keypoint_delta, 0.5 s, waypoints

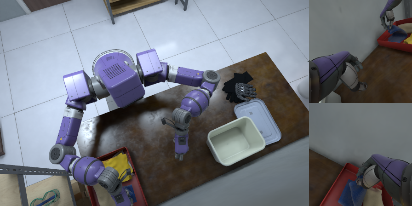R -128 1082 -90, 9 100 1, 33 -2 -95, 4, tips 16 39 123, 23 57 125, 6 59 125, -10 44 56. L 115 1056 138, 1 99 -10, -8 11 99, 44, tips 15 -17 124, 24 -76 125, 7 -76 125, -10 -40 66. Base. Camera 1200, 0 94 35, 100 0 0

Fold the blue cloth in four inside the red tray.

R517473506501501495498501504t501511496i499495498m500495498r500499500 L500500500500501504500500496t500500500i500500500m500500500r500500500 B500500500
